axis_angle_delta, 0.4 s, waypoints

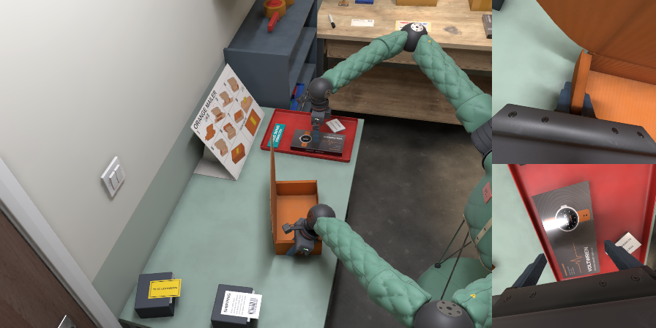R 687 -430 86, 0 0 -100, -24 -97 0, 110. L 822 103 22, 48 0 -88, -1 -100 0, 13. Base. Camera 816 922 1320, 10 -69 -72, -99 -4 -10

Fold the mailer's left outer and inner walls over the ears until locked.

right position: 0.2 -0.2 -4.2; rotation: 0.98 -0.20 0.01 4.8
left position: -0.2 -0.3 0.5; rotation: 0.26 -0.96 -0.09 0.8; gripper: 2.8
base: 0.0 0.0 0.0
